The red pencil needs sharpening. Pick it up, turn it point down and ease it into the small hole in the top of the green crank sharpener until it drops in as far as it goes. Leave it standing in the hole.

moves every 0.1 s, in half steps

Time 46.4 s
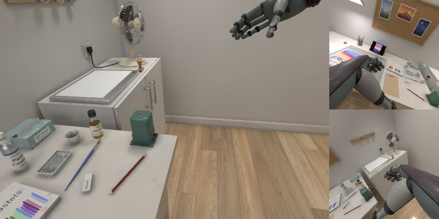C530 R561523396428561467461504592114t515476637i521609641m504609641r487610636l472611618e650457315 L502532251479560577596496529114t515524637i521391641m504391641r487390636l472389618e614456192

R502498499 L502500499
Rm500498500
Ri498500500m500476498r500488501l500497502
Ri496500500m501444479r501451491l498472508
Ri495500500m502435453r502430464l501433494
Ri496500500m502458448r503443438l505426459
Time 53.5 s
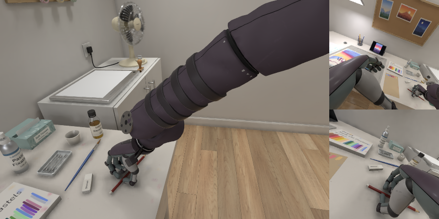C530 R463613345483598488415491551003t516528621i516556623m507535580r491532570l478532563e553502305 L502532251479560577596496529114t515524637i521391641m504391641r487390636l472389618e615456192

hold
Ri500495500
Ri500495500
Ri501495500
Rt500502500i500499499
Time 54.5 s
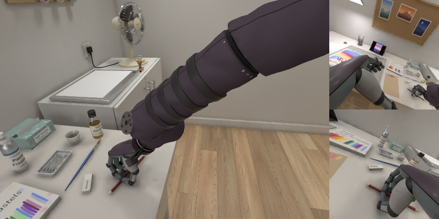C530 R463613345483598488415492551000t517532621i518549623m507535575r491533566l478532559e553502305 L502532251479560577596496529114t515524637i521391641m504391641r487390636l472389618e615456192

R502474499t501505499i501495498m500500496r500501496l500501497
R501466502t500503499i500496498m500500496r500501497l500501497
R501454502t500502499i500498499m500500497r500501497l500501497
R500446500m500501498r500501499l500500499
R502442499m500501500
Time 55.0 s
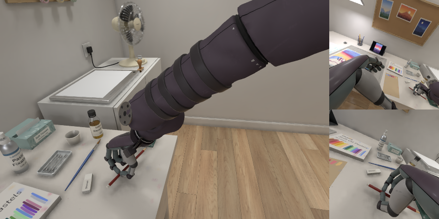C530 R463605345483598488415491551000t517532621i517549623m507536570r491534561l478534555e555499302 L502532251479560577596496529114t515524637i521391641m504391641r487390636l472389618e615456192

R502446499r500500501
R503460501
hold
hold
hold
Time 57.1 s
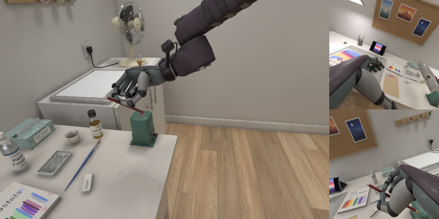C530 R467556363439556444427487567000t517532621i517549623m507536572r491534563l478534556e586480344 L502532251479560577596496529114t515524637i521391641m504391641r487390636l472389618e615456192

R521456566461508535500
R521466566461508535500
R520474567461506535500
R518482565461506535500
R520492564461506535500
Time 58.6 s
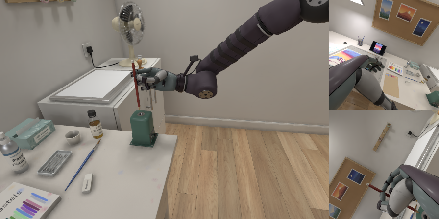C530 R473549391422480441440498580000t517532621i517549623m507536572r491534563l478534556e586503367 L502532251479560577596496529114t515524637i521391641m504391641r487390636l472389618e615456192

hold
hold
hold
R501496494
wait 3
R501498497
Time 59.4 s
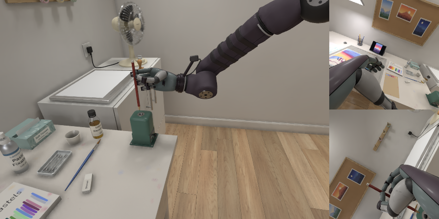C530 R473549391422480441440498580000t517532621i517549623m507536572r491534563l478534556e586503367 L502532251479560577596496529114t515524637i521391641m504391641r487390636l472389618e615456192

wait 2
R503506501
R506514501499500498500
R506520501
R504522499
R503522498
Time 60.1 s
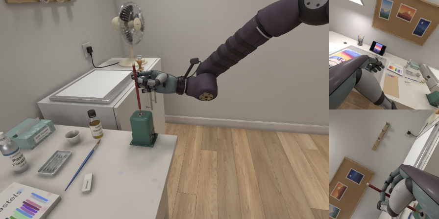C530 R474552391422480441440499580000t517532621i517549623m507536572r491534563l478534556e586504367 L502532251479560577596496529114t515524637i521391641m504391641r487390636l472389618e615456192

R502524499
R501526497
R501528497
R501530497
R502532499
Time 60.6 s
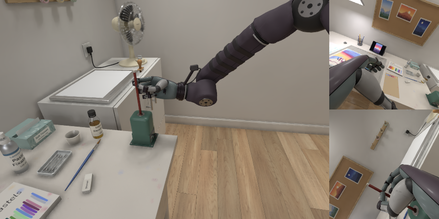C530 R473558391422480441440499580000t517532621i517549623m507536572r491534563l478534556e585508368 L502532251479560577596496529114t515524637i521391641m504391641r487390636l472389618e615456192

R502532499
R503530498
R503524498
R502518499
hold
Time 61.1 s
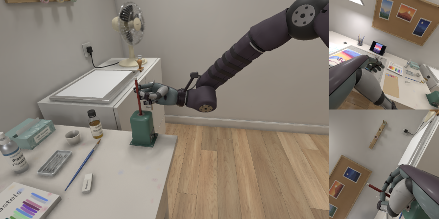C530 R474564391422480441440499580000t517532621i517549623m507536572r491534563l478534556e583512370 L502532251479560577596496529114t515524637i521391641m504391641r487390636l472389618e615456192

hold
hold
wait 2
Rt500501500i500499500
Rt500499500i500499500
Rt500498500i500502500
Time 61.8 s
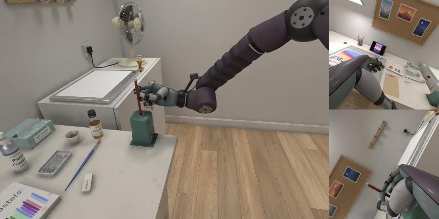C530 R474565391422480441440499580000t518532622i517549624m507536572r491534563l478534556e583513370 L502532251479560577596496529114t515524637i521391641m504391641r487390636l472389618e615456192

Rt500495501i500505500
Rt499491501i499511499m500500502r500499502l500499502
Rt499494500m500500503r500498504l500499504
Rt499497499m500499505r500498505l500499504
Rm500499505r500499504l500499503
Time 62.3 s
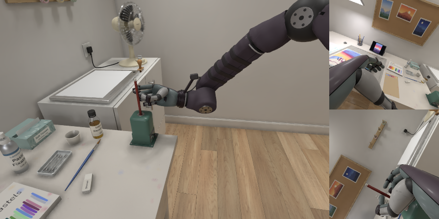C530 R474565391422480441440499580009t517524622i516560623m507536576r491532567l478532560e583513370 L502532251479560577596496529114t515524637i521391641m504391641r487390636l472389618e615456192

R508496502t498490500i498511500r500500503l500499502
R517496507t499484508i499519511
R530490516505500494500t497481514m500500501l500500501
R544484521513500484500t498488511i500509508
R556476525521500474500t498495505i500504504e529428482
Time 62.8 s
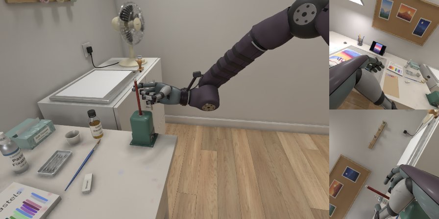C530 R477564393421483441440499580039t514503634i515580634m507535580r491532570l478532562e585510370 L502532251479560577596496529114t515524637i521391641m504391641r487390636l472389618e615456192

R566468522527500465500t499499501
R571462519529500461500
R575458514532500458500t502499500
R573456508532500458500
R573454503532498458500
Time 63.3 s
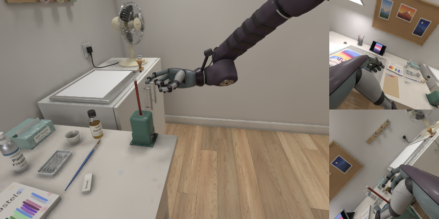C530 R490559397421515441440499580042t514502635i515582636m507535580r491532570l478532562e594491363 L502532251479560577596496529114t515524637i521391641m504391641r487390636l472389618e615456192

R565458499528498463500
R552464498522498472500
R535476498515500480500
hold
hold
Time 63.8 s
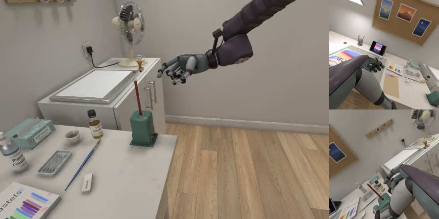C530 R500555397426538445440499580042t515502635i515582636m507535580r491532570l478532562e602479355 L502532251479560577596496529114t515524637i521391641m504391641r487390636l472389618e615456192

hold
hold
hold
hold
hold
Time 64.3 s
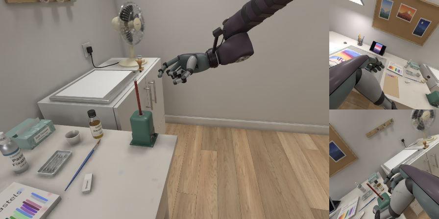C530 R500555397426539445440499580042t515502635i515582636m507535580r491532570l478532562e602479355 L502532251479560577596496529114t515524637i521391641m504391641r487390636l472389618e615456192

hold
hold
hold
hold
hold
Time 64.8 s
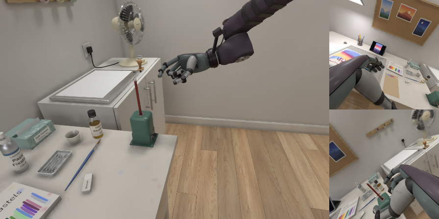C530 R500555397426539445440499580042t515502635i515582636m507535580r491532570l478532562e602479355 L502532251479560577596496529114t515524637i521391641m504391641r487390636l472389618e615456192

done
